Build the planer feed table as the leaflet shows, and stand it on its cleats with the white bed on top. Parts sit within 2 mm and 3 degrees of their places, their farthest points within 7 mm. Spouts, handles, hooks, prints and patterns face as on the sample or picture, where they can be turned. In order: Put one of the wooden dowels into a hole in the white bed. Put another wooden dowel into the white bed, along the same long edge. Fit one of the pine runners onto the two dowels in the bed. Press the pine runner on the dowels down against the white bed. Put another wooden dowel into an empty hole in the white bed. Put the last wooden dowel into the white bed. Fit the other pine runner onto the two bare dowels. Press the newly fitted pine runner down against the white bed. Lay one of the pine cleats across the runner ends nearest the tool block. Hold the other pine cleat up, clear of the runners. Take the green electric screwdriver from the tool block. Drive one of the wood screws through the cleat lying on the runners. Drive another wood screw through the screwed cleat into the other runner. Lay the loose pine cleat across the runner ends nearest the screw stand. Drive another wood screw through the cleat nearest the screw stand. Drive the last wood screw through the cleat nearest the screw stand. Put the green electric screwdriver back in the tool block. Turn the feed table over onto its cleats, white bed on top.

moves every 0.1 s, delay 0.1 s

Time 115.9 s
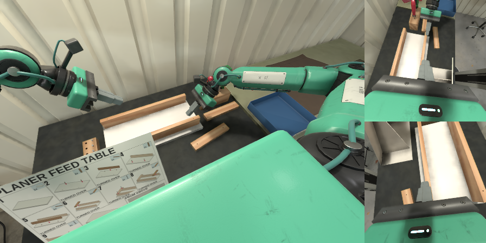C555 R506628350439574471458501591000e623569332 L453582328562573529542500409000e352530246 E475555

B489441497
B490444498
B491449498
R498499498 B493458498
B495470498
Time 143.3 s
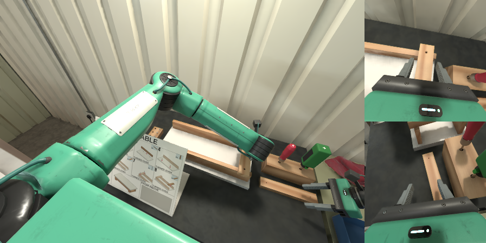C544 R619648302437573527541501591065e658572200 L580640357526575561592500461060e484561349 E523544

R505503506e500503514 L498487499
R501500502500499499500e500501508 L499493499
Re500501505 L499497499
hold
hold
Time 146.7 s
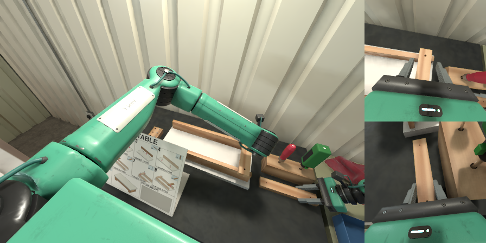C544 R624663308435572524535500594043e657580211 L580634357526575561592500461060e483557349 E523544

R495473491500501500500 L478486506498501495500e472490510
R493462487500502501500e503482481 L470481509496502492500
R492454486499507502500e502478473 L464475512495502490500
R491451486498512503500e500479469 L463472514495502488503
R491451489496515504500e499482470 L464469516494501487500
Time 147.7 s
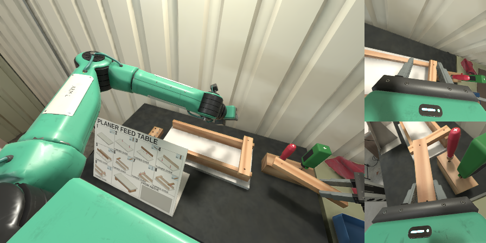C544 R616622300440569540565512575043e657563186 L550608371555569547583459461063e430549355 E523544

R478454514495516507500 L479465520492499484500e460498489
R477456517495516507500 L483466519492499484500e467498489
R475457520495516508500 L486466519492498484500e472502490
R473457522496516509500 L488465519492498484500e477501491
R470460524496516509500 L489468518492498484500e481501492
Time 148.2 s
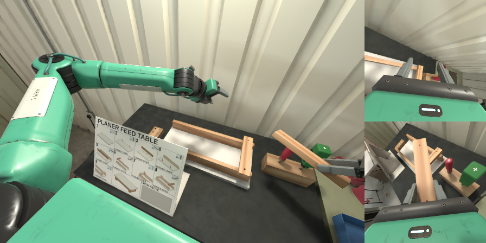C544 R605598308446567551582528550043e658560189 L540588382574555539567431472066e408548349 E523544

R469461525496516509500 L489468518492498484503e485501493
R468463526496515510500 L490470516492498485500e487502494
R467464527497515511500 L492469515492498484500e489503495
R466467528497515511500 L493472514492498484500e492502496
R465469529497515511500 L494473513492498484500
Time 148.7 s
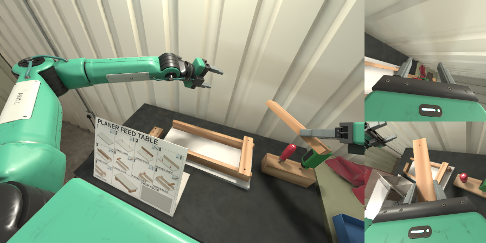C544 R589578322451562561586546522043e660555206 L535572392586537535544411486069e399549345 E523544

R464471529498514511500e494482547 L495475510493498484500
R463473528499514512500e492482545 L497479508493498484500
R461476528500514513500e489483546 L499483504493499483500
R461478529501514513500e485486549 L501488500493499483500
R461481528501514513500 L502491497494499483500
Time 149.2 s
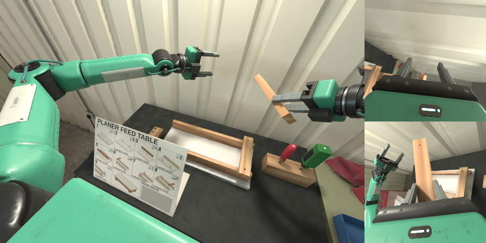C544 R569563338456555571577564498043e656545231 L533559398593514535515401501069e396553344 E523544

R460483527502514513500 L503493495494500483500
R460485527503513513500 L503496492494500483500
R461486526503512513500e476506549 L503499489494500482500e515571493
R465489522503511512500e475508544 L503504487495499482500e520574488
R470491518504510510500e477509537 L503506485496499482500e525575482
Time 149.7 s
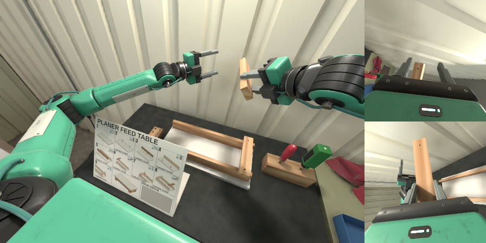C544 R547555353463543582557581483043e645544258 L534557395593488535483402512069e399583342 E523544

R481494511503507507500 L504508483496500483500e528572477
R503500496500499499500 L500499498500500500500
R510501492 L500500499
hold
hold
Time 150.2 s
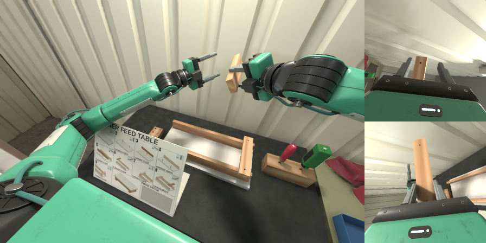C544 R541553357466538586550585482043e640546266 L534558393591479537472405515069e402596339 E523544

hold
L501502501499499504500
L501504503498498507500
L499506504497497511500
L498507504496495515500
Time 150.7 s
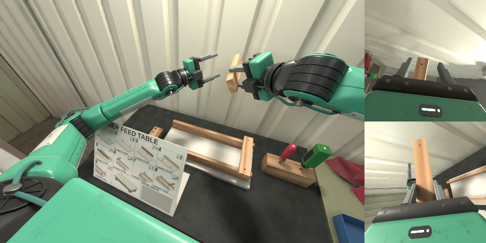C544 R541553357466539586550585482043e641546266 L535559394591484538476404516069e403595340 E523544

L496508504496494516500e496475507
L493509504495494517500e496473507
L489509504495494517500e495476505
L487510504495494516500e497480504
L485509503496494515500
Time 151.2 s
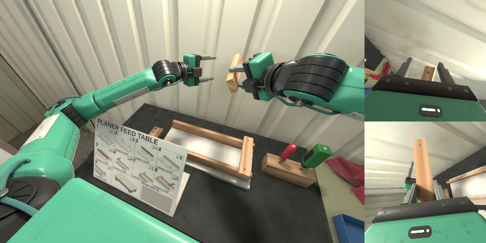C544 R541553357466539586550585482043e641545265 L531564397587514547502403524069e399583342 E523544

L485508502496494514500
L490505501497496510500
L495502500498498506500
L498501499
hold
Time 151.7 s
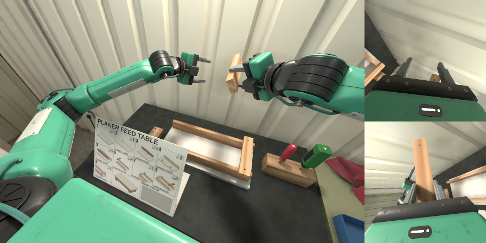C544 R541553357466539586550585482043e641545265 L525568399578535553520407531069e398576343 E523544

hold
hold
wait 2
L502499498
hold
hold
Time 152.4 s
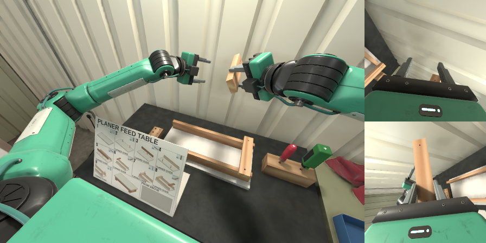C544 R541553357466539586550585482043e641545265 L525568398577535553520407532069e398576343 E523544

hold
R505498497499501503500 L506497498500502499500
R511497495498502507500 L515495496500504499500
R519497492496503512500 L528492493499508498500e519498510
R526496490495504515500 L538489490497512497500e526495513
R528495488495504516500 L543485484494515497500e533493515
